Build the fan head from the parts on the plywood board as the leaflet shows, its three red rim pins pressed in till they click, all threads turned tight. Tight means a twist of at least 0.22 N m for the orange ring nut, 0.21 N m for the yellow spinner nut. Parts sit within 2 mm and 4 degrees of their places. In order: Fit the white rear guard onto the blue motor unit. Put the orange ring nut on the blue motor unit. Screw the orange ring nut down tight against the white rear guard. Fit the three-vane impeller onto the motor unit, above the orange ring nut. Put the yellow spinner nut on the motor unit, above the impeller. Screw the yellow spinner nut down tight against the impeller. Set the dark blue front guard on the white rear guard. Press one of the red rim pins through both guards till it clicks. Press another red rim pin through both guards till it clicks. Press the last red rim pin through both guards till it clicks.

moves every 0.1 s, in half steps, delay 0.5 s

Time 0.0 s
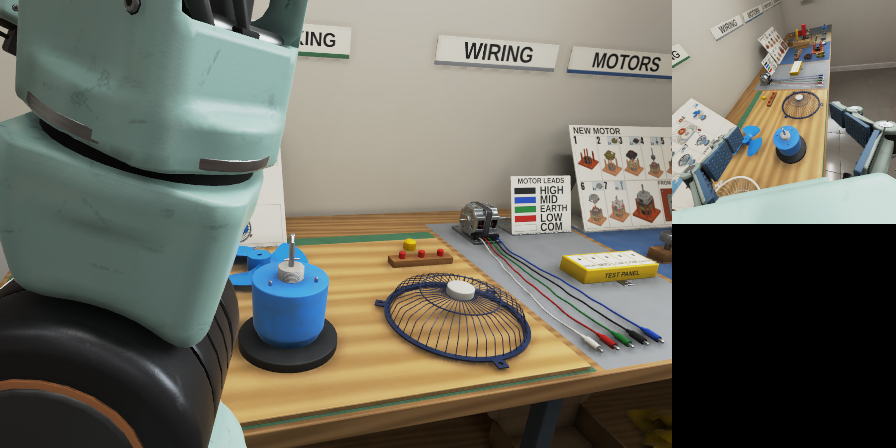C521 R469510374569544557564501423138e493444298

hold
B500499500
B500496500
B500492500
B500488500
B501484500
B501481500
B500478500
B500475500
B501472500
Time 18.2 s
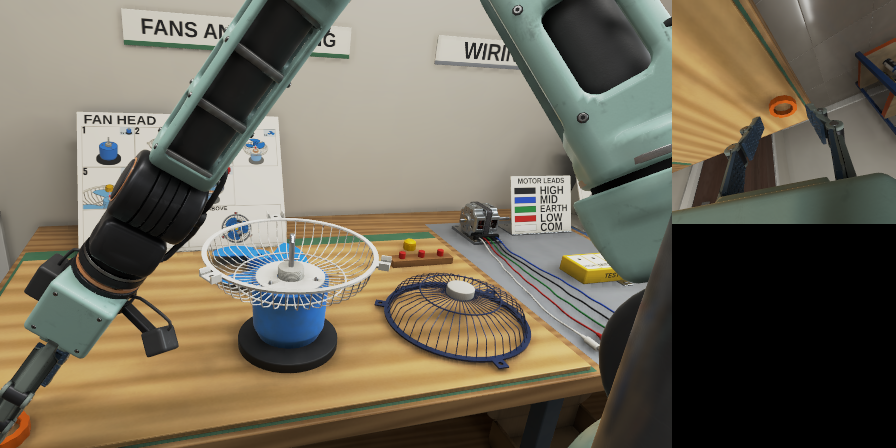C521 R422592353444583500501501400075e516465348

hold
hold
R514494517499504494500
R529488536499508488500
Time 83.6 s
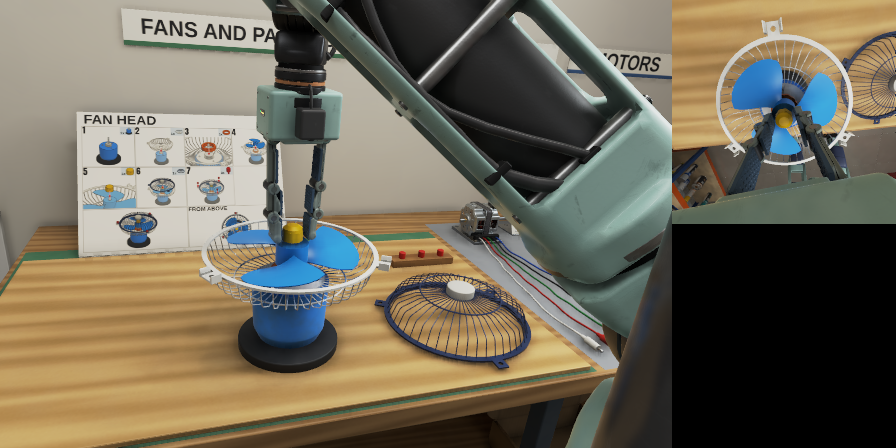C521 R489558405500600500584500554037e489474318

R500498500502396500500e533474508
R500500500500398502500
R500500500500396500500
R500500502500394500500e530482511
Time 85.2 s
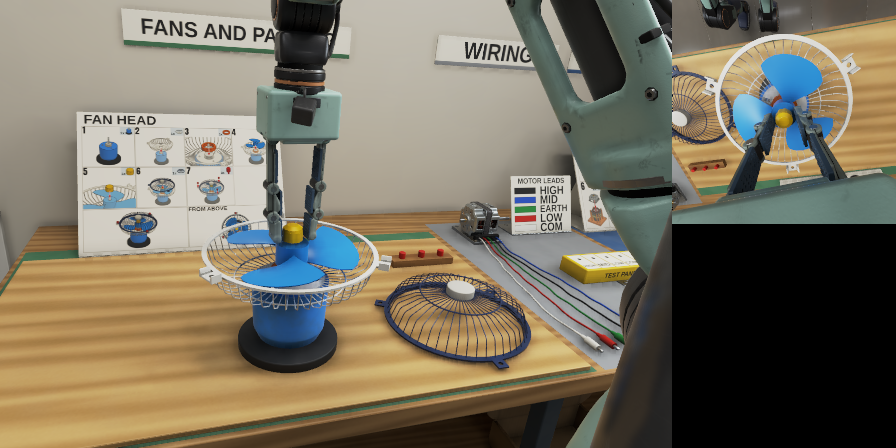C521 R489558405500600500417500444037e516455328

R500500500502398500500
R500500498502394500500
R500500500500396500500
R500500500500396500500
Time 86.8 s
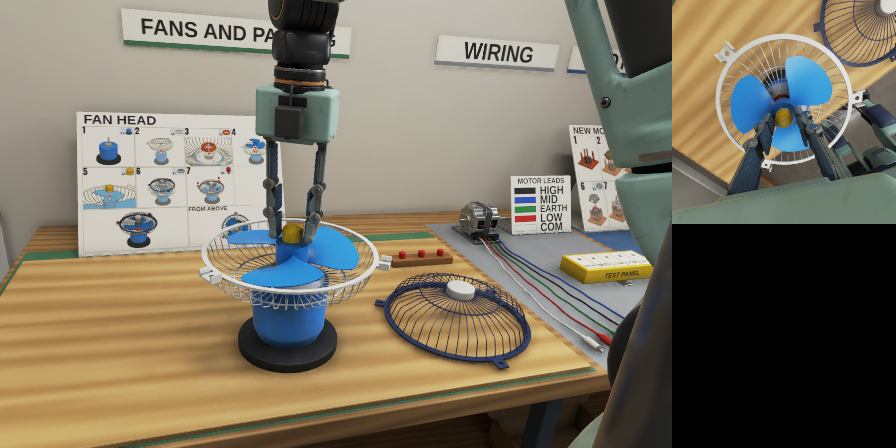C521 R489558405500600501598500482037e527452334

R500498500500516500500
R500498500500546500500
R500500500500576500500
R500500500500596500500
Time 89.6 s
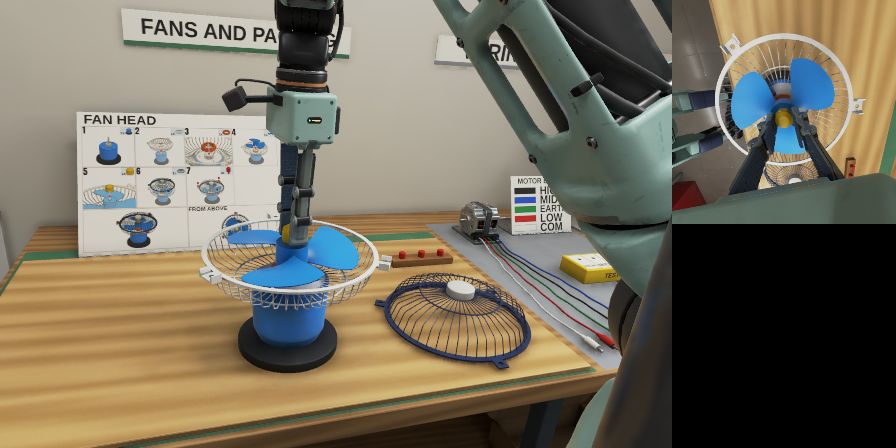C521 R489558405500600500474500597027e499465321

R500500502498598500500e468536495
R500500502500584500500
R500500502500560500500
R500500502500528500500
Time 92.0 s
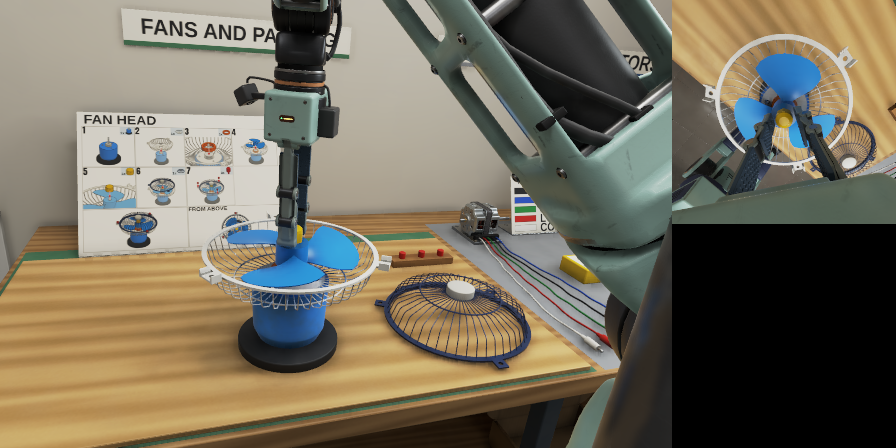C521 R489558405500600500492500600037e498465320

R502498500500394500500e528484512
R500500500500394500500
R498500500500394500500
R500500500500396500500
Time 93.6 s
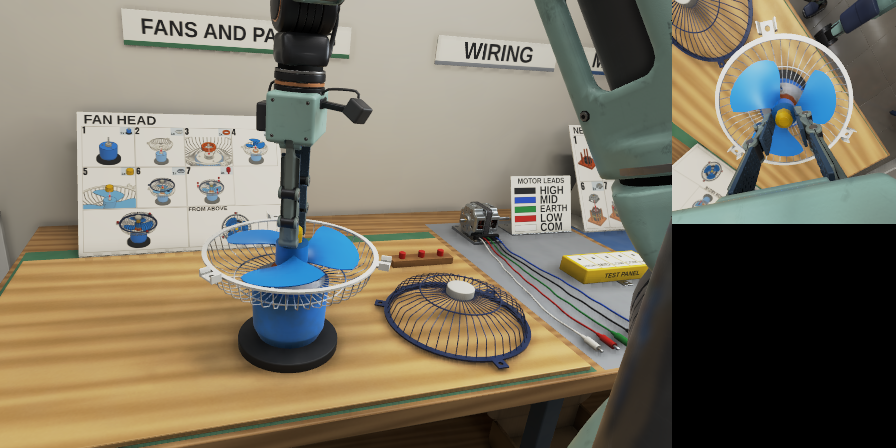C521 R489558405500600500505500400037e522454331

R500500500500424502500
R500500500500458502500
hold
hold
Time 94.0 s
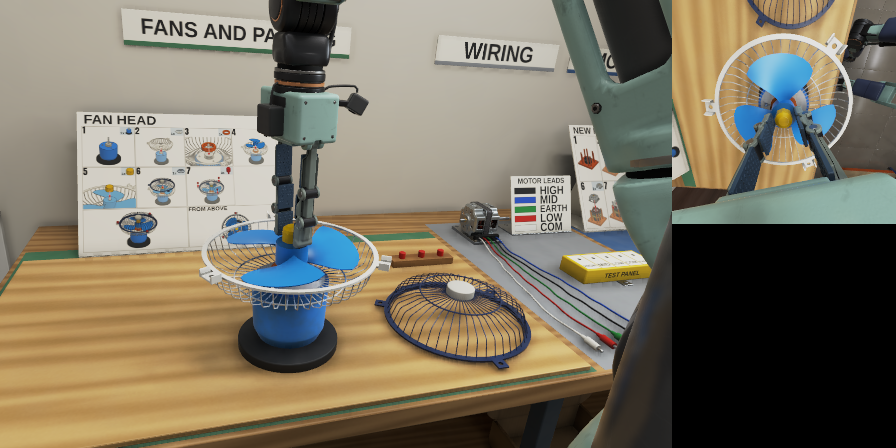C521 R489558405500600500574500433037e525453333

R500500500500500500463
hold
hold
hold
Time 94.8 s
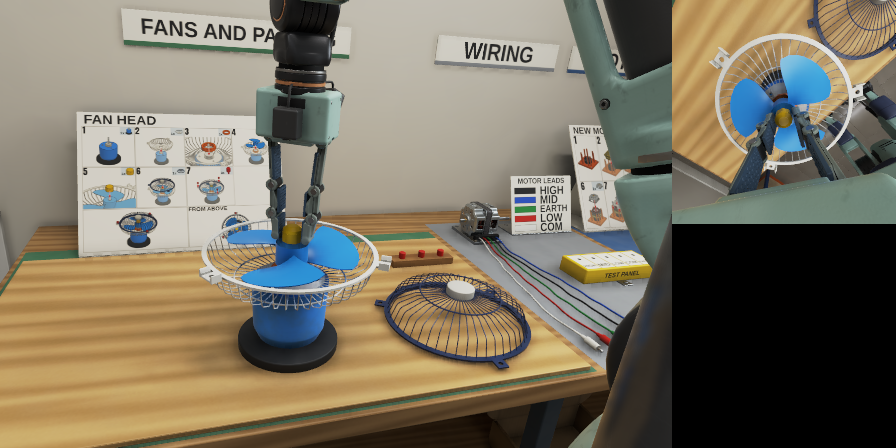C521 R489558405500600500596500473027e527453334

R500500500500562500500
R500500500500586500500e481502490
R500500500500600498500
R500500500500604498500
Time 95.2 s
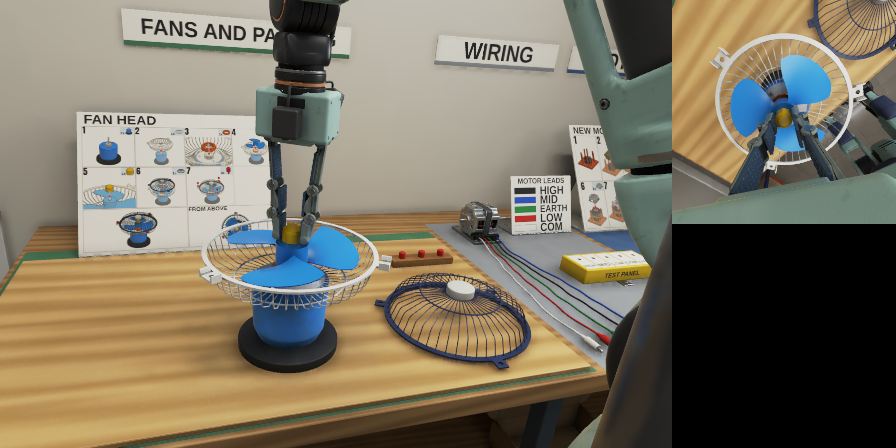C521 R489558405500600500596500472027e527453334

R502500500500604500500
R502500500498606500500e479506489
R500500500498606500500
R500500500500608498500
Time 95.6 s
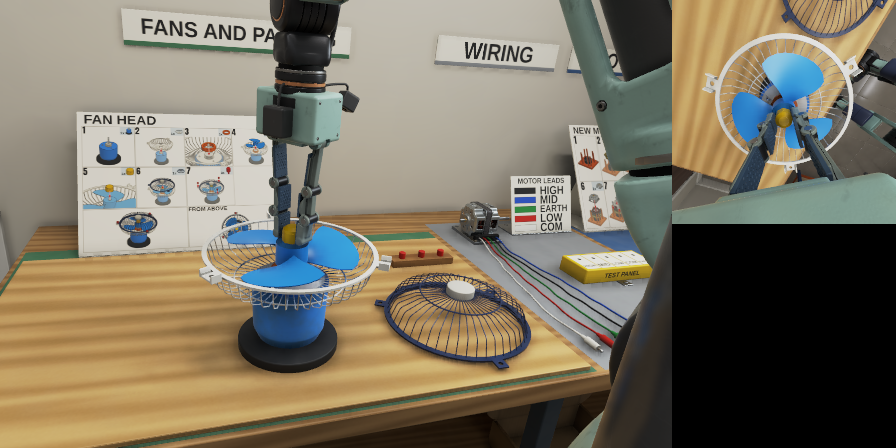C521 R489558405500600501569501428027e524453332

R500500500498608499500
R502500500498606500500
R502500500500606500500e474508488
R502500500498608500500
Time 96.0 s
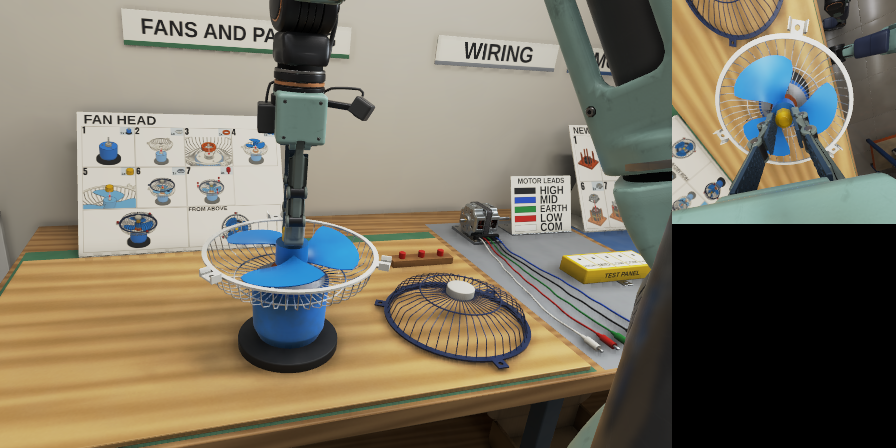C521 R489558405500600501497501400027e520454330

R500500500498606500500
R500500500500606500500e470512487
R500500500500604500500
R500500500500606500500
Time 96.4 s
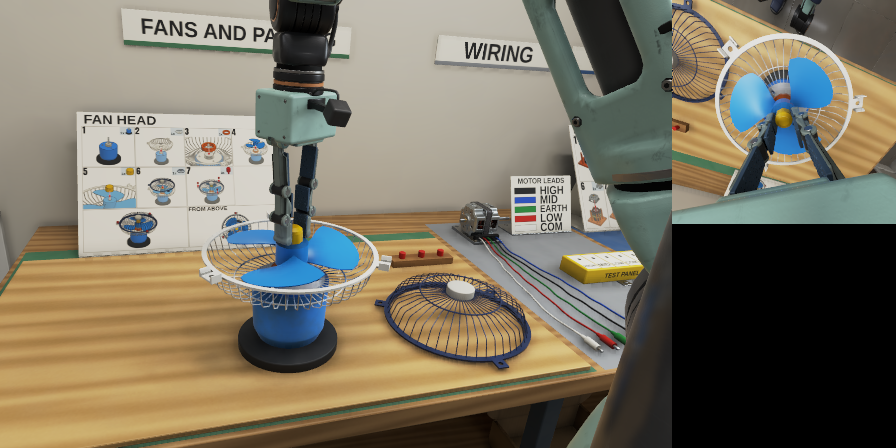C521 R489558405500600500425500434027e515456328

R500500500500608500500
R500500500500604500500e466520486
R500500500500604500500
R500500500500606500500
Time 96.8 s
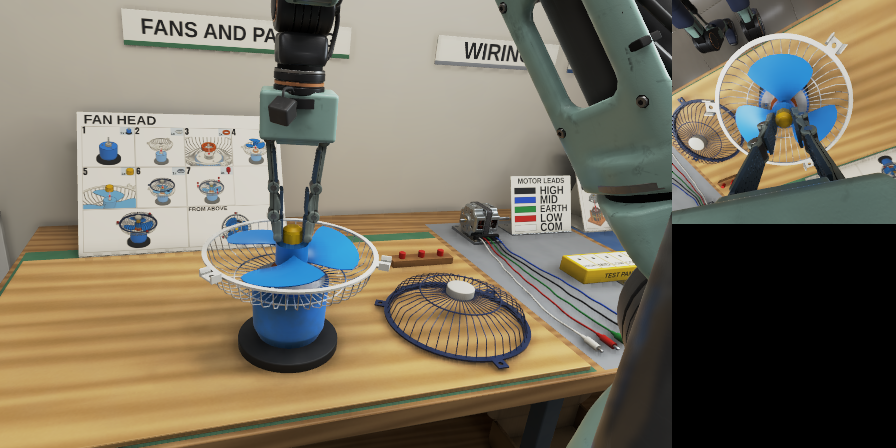C521 R489558405500600500400500508027e509458325

R500500500500606500500
R500500500498608500500e460530489
R500500500498606499500
R500500500498608499500
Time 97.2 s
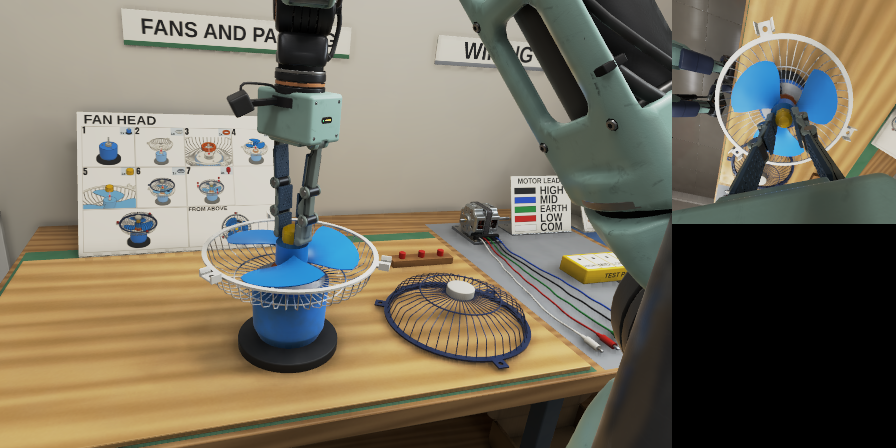C521 R489558405500600500438500578027e502462322

R500500500500606500500
R500500500500608500500e465538492
R500500500498604500500
R500500502498592500500
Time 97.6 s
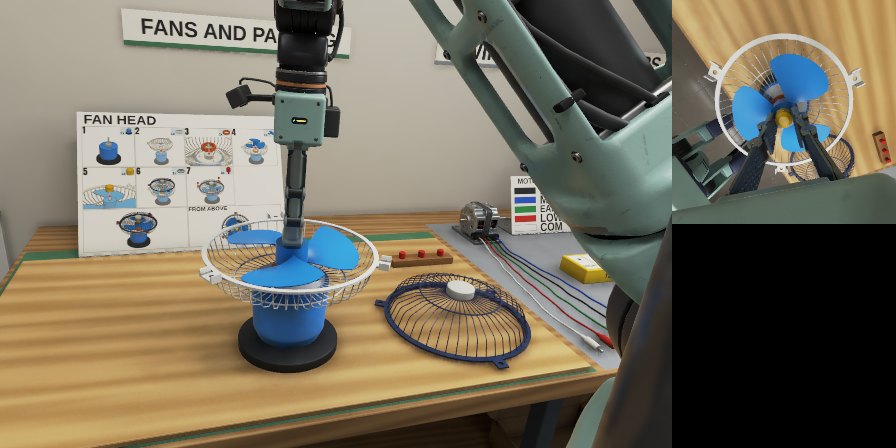C521 R489558405499600500514500599027e495468319

R500500502500578500500
R500500502500542500500
R500500502500514500500
hold
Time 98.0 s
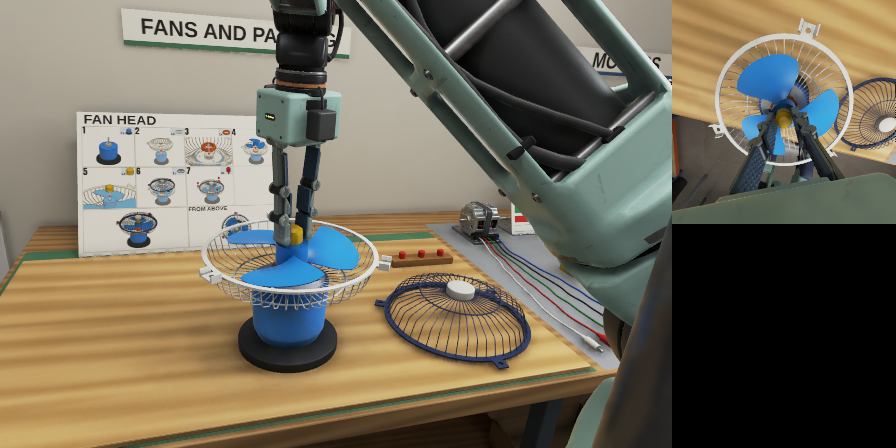C521 R489558405499600500581500558027e488475318

hold
R500500502500498500510
hold
hold
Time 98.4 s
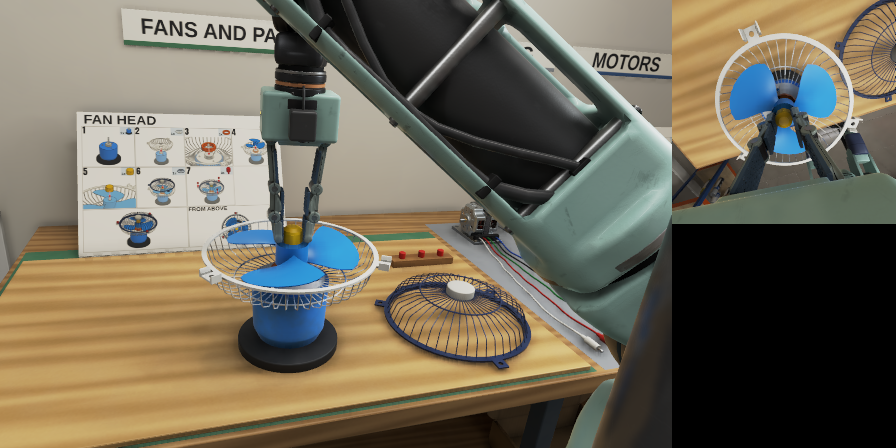C521 R489558405500600500599500516027e485478317

hold
R500500498500494500500
R500500498500470500500e504494499
R502500500500440500500
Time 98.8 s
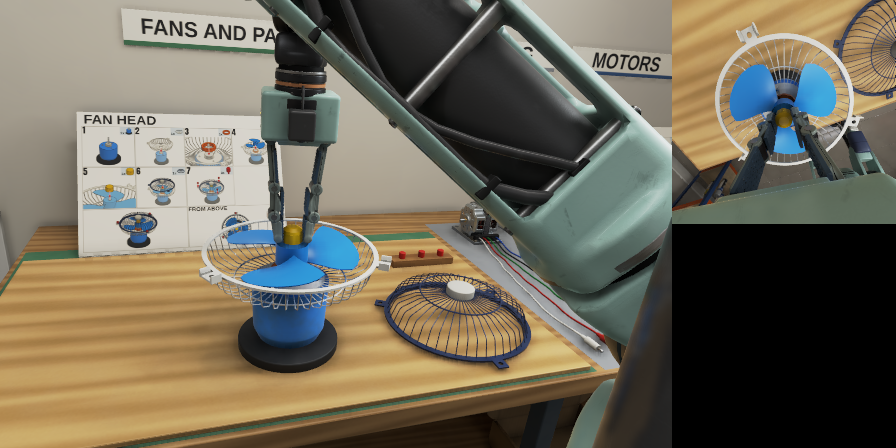C521 R489558405499600500599500516029e485478318

R502502500500416500500
R500500500500402500500
R498500500502396500500e530468505
R500500500502398500500
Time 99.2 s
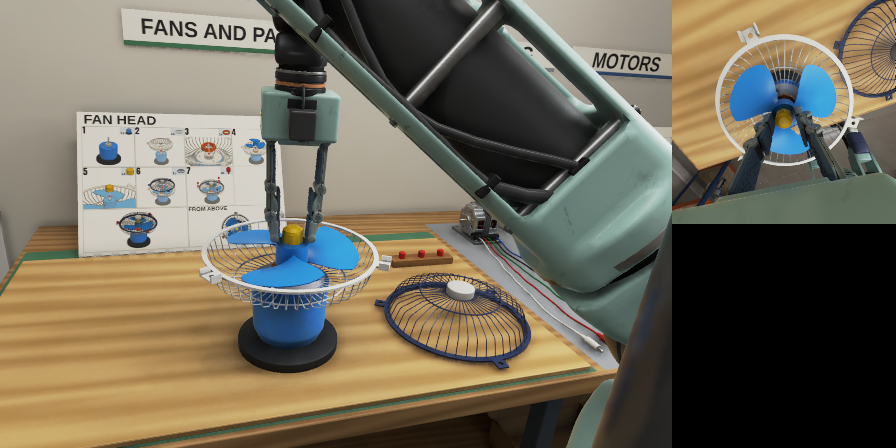C521 R489558405499600500598500521037e485478317

R500500500500394500500
R500498500500394500500e533472510
R500500500500396500500
R500500498500396500500
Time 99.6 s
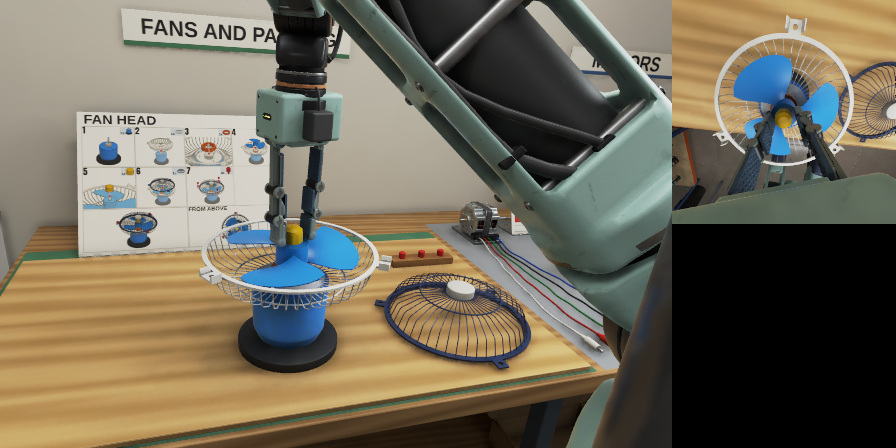C521 R489558405500600500565500576037e491471319

R500498500500394502500e534476512
R500498500500396502500
R500500500500396500500
R502500500500394500500
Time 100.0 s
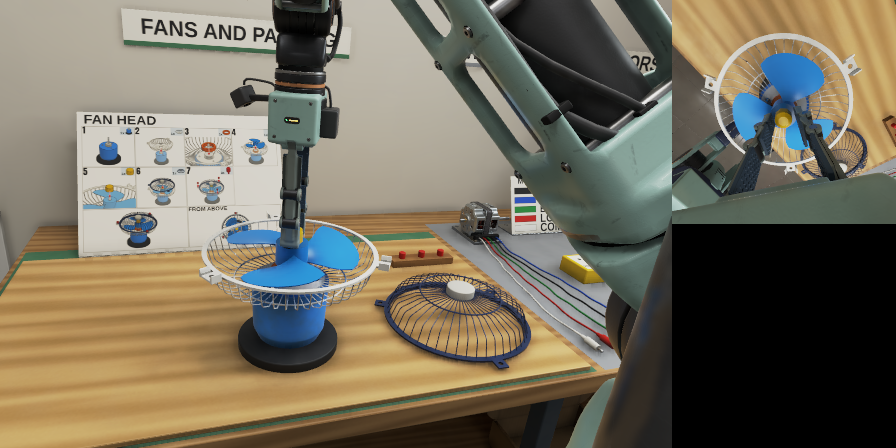C521 R489558405500600500490500600037e499465321

R500500500500394500500e528486512
R500500500500394500500
R498500500500394500500
R500498500500396502500
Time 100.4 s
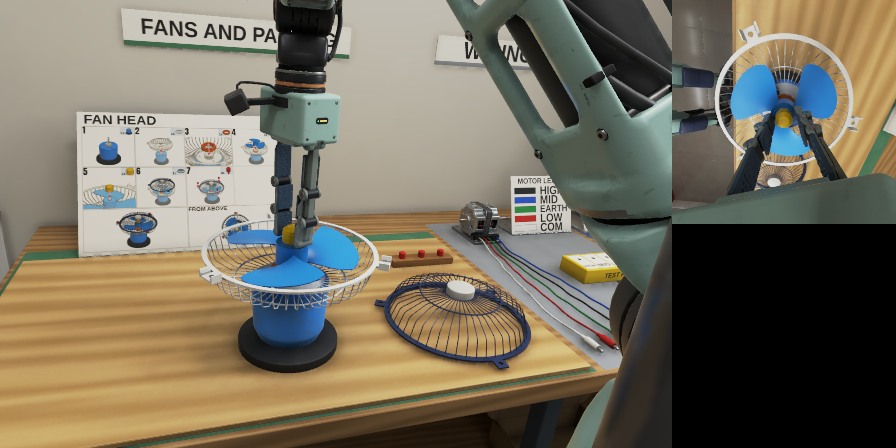C521 R489558405500600500422500563037e506460324

R500500500500396502500e520490507
R500500500500396500500
R500502498500396500500
R500500500500398500500
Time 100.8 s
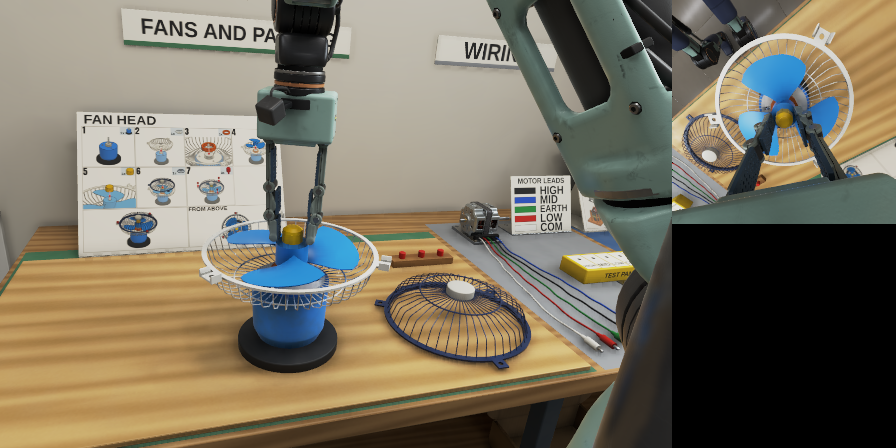C521 R489559405501600499401500486037e513457327

R500498500502396500500
R500500500502396500500
R500500500500396500500e516496506
R500500500498396500500
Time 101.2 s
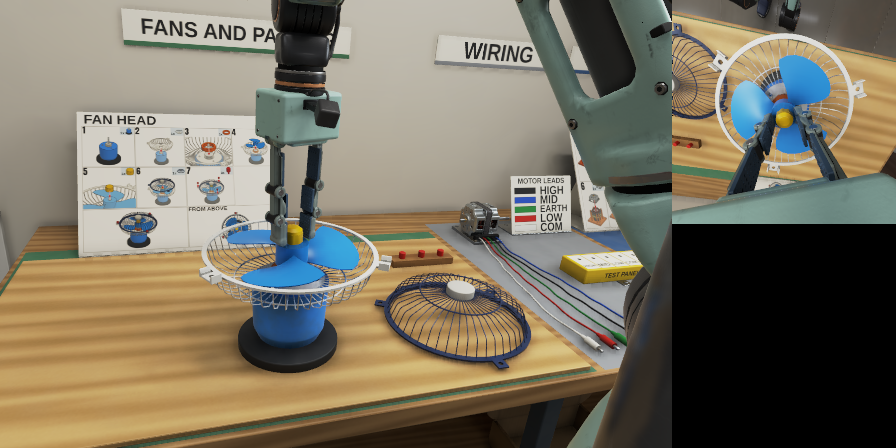C521 R489559405500600500441500419037e518455329

R500500500500396500500
R502500500500398502500
R502500500500408500500
R500500500500426500500e507500502
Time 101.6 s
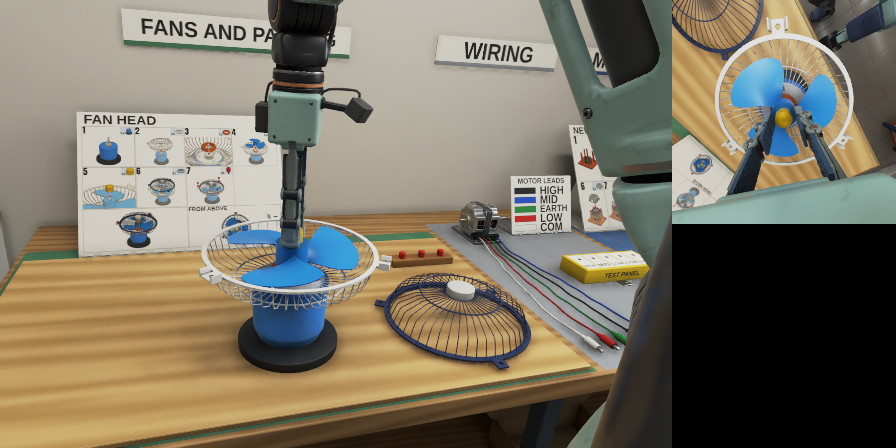C521 R489558405501600501516501401037e522453331

R498500500500458500500
R498500500500486500500
R500500500
R500500500500500500463
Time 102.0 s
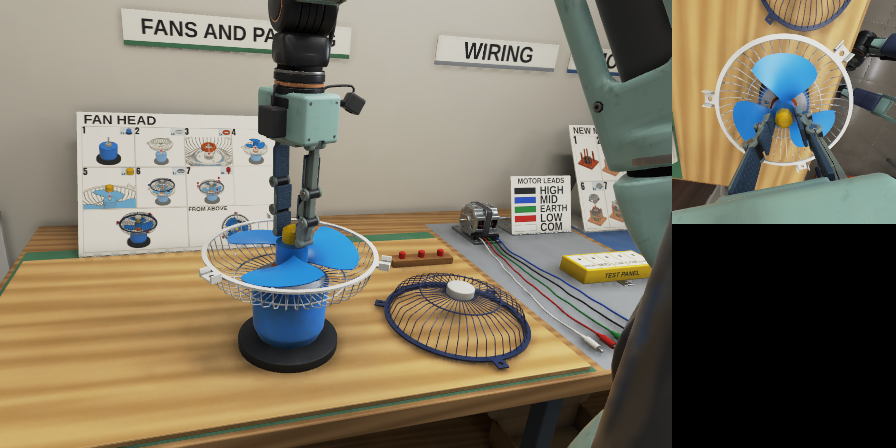C521 R489558405500600500581500441037e526453334

hold
R500500500
hold
hold
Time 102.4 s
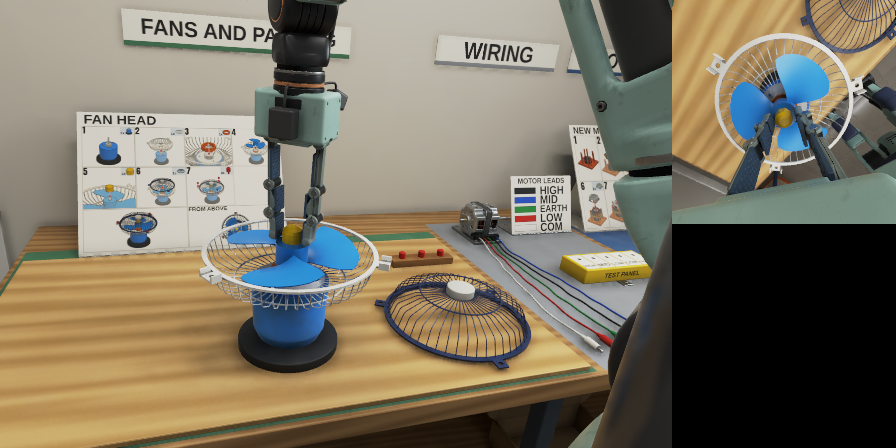C521 R489558405500600500594500465037e526453334

hold
R500500500500506500500
R500500500500532500500
R500500500500562500500
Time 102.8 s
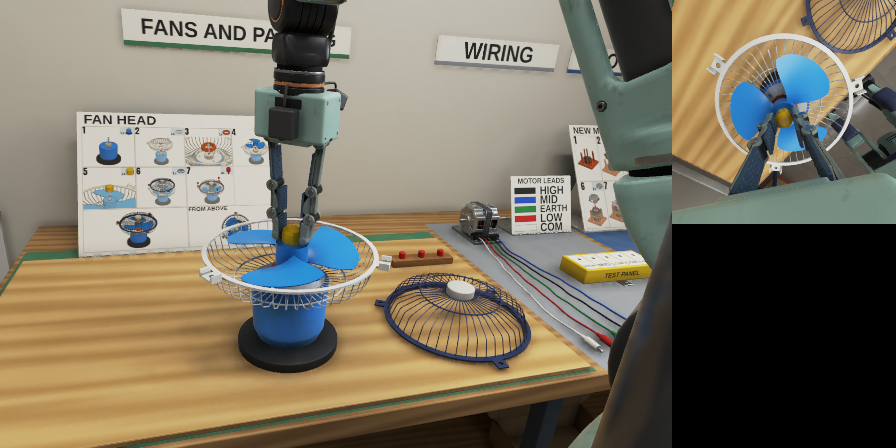C521 R489558405500600500594500465027e526453334

R500500500500586500500
R500500500500600500500
R500500500500606500500e479502489
R500500500500606500500
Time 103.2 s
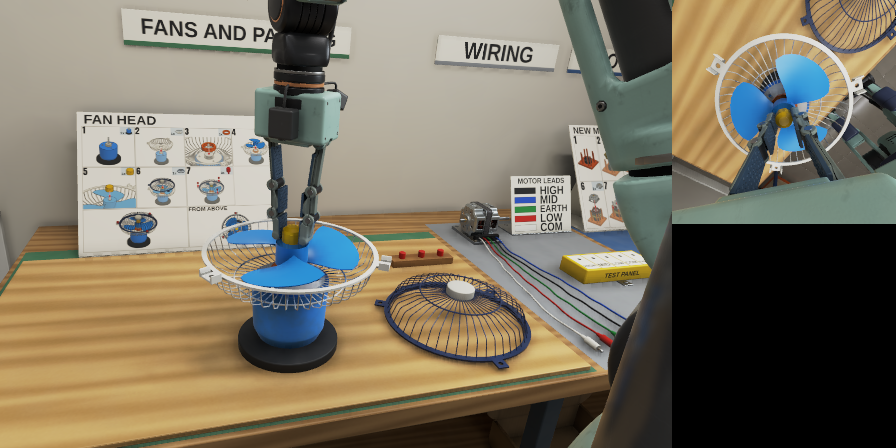C521 R489558405500600500592500460026e526453334

R500500500500608500500
R500500500500608500500
R500500500500606500500e477508489
R500500500498604500500
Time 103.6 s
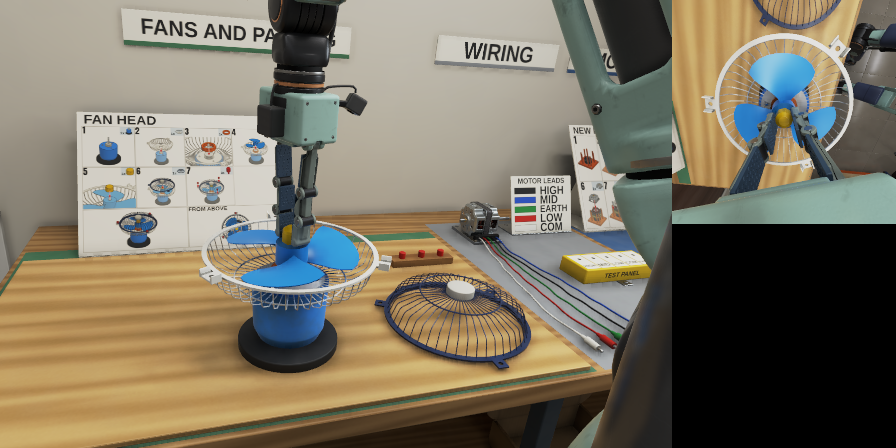C521 R489558405500600500547500412026e523453332

R500500500498606500500
R500500500498608500500e474510488
R500500500500608500500
R500500500500608500500
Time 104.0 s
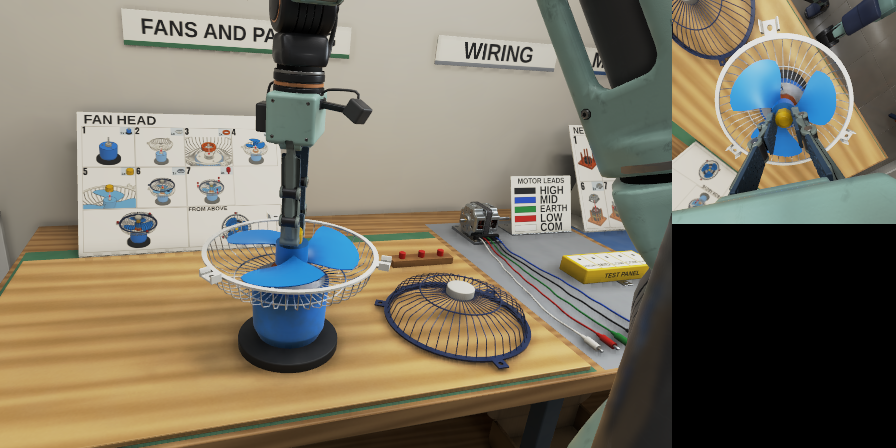C521 R489558405500600500468500405026e519454329

R500500500498604500500
R500500500498606500500e468514487
R500500500500608500500
R500500500500608498500
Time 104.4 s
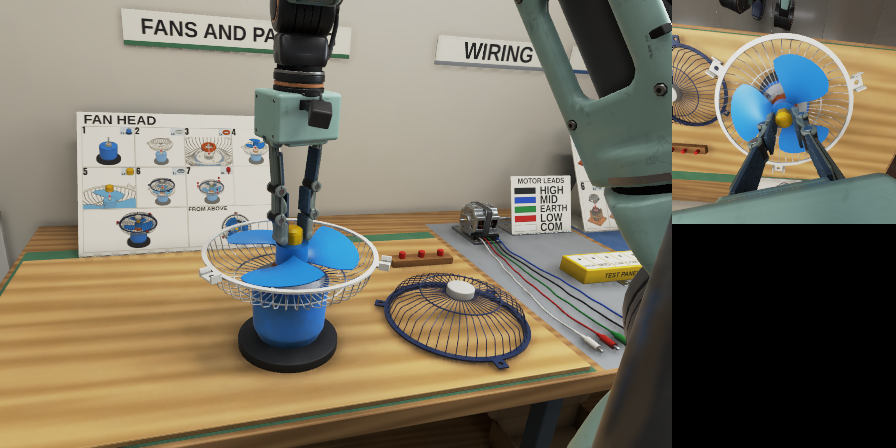C521 R489559405500600500409500458026e513457327

R500502500500604498500
R500502500500608498500e463524484
R500502500500606498500
R500502500500604498500
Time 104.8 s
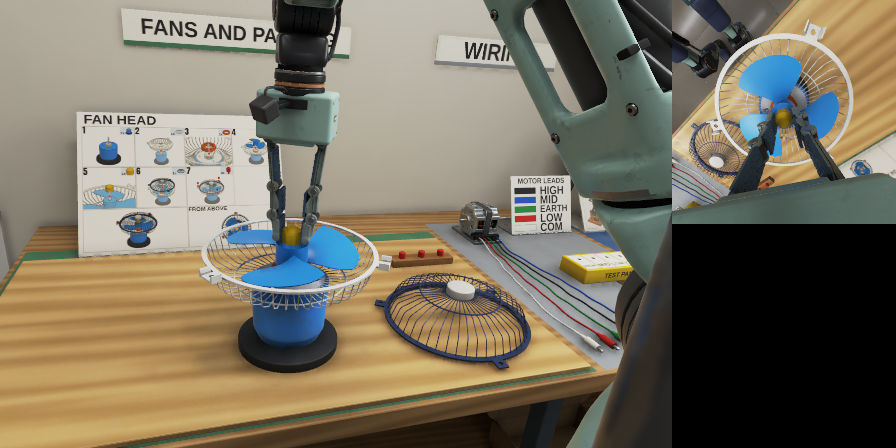C521 R489559405500600499407500537026e507459324

R500502500498606500500e462530489
R500502500498608500500
R500502500498606499500
R500502500498606499500
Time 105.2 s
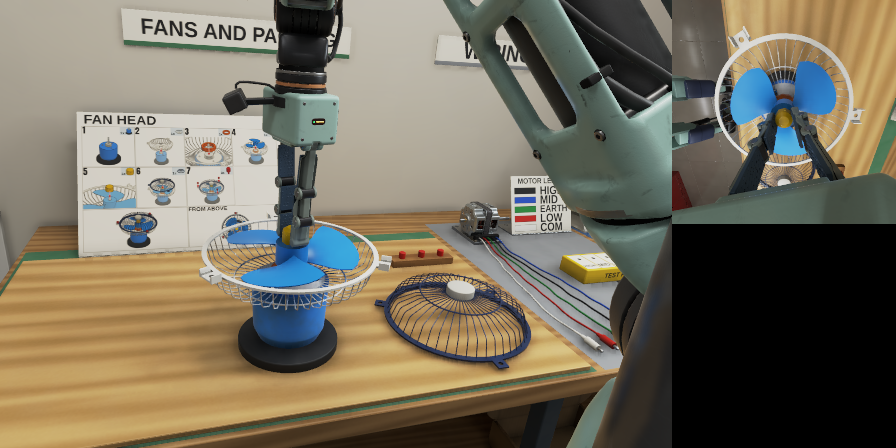C521 R489559405499600500463500593026e500464321

R500502500498608500500e463538492
R500502500500606500500
R500502500500592500500
R500502502500576500500
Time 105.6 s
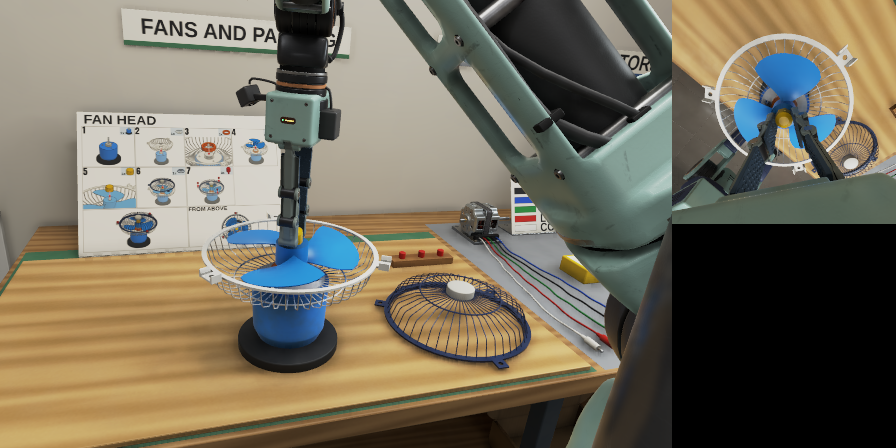C521 R489559405499600500541500591026e492470319

R500502502498544500500
R500502502498514500500
R500502500500502500500
hold
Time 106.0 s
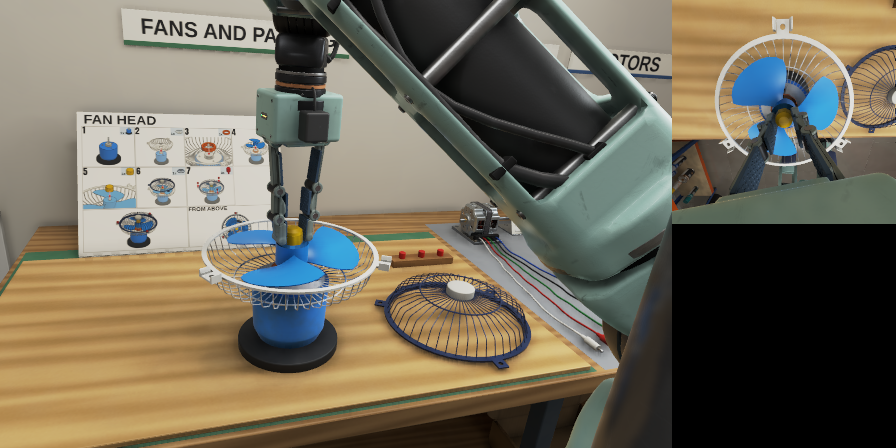C521 R489559405499600501594500535026e485477317

R500502500500500500500
R500500502500500500510
hold
hold
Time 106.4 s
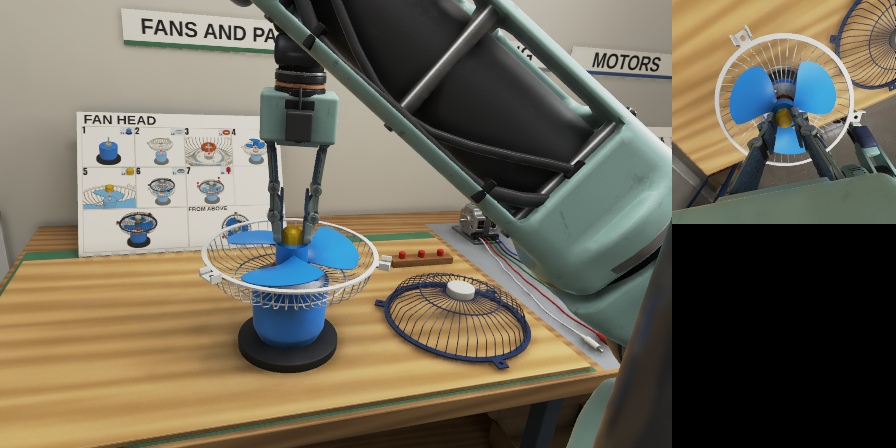C521 R489559405500600500600500507026e484479317

hold
R500500498500496500500
R500500500500470500500
R500500500500442500500e513486501
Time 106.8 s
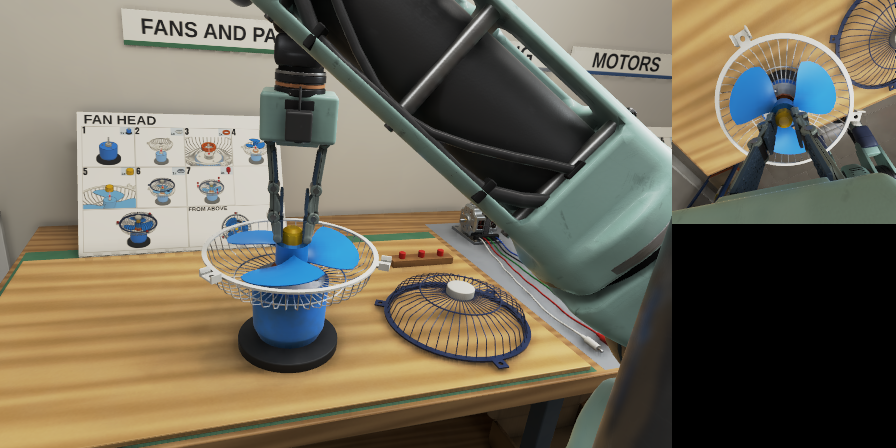C521 R489559405500600500600500507033e484479317

R500500500500420500500
R500500498500408500500
R500500500500404500500
R502500500500402500500e528470506
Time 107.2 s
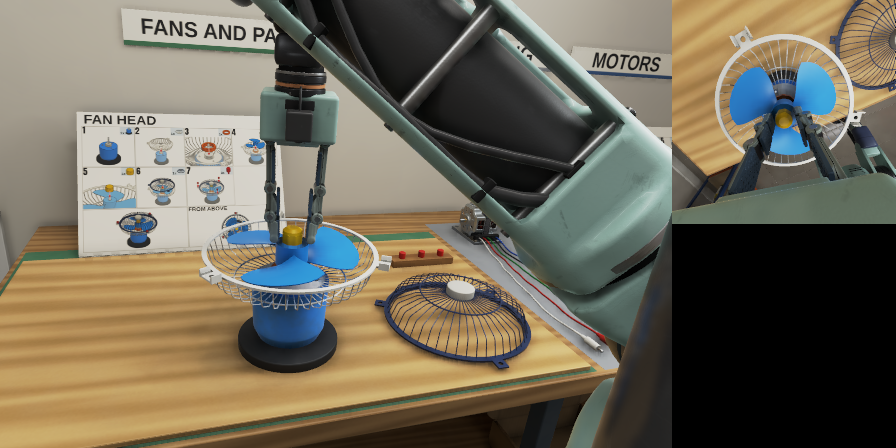C521 R489559405500600500599500511037e485478317

R500500500502402500500
R500500500500402502500
R500498500500402500500
R500498502500402500500e529476509
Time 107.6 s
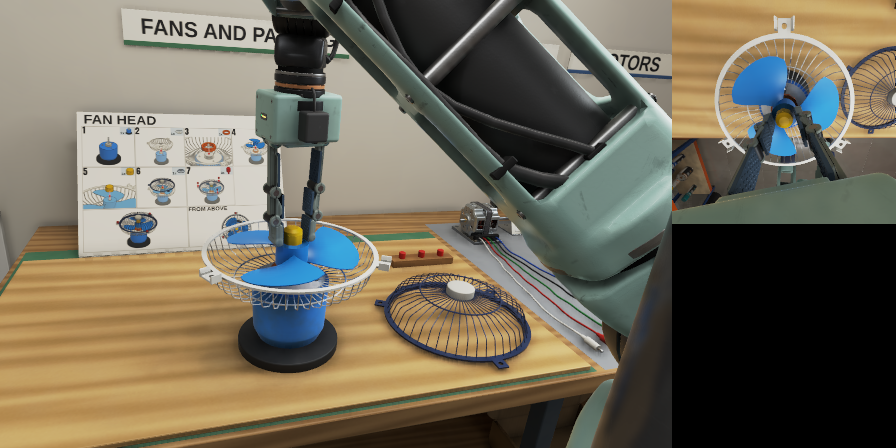C521 R489559405500600500574500567037e490472319

R500500500500404500500
R500500500500404500500
R500500500500404502500
R500500500500402502500e529482509
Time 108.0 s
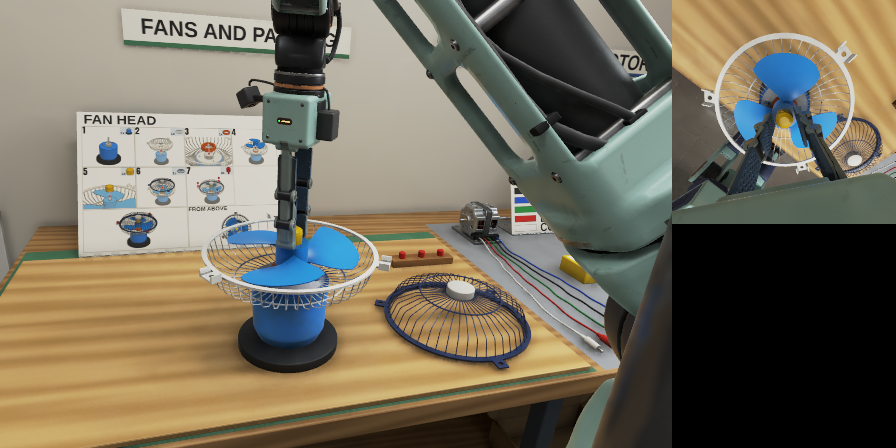C521 R489559405500600500508500600037e498466321

R502500500500402500500
R500500498500404500500
R500500500500414500500
R500500500500430500500
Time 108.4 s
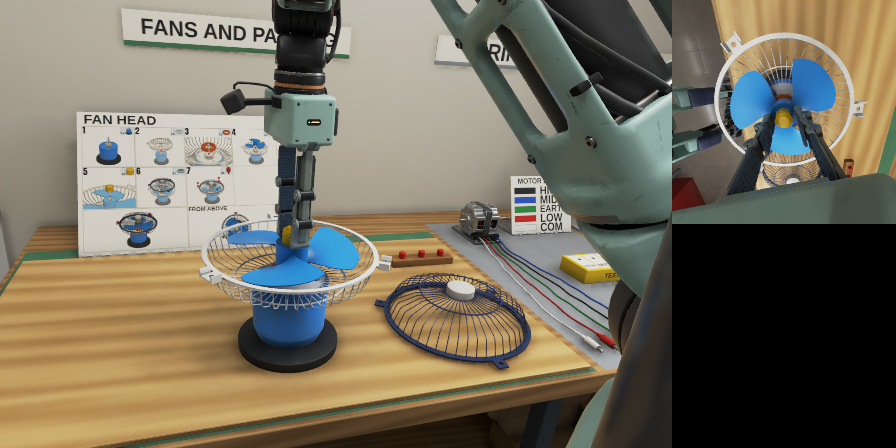C521 R489559405500600499438501579037e504461323

R500500500500460500500
hold
hold
R500500500500502500463
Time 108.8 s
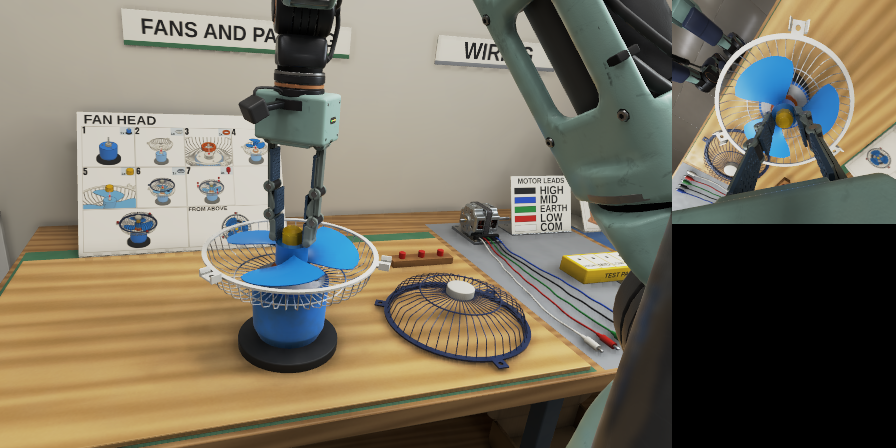C521 R489559405500600499402500518037e510458326

hold
hold
hold
hold
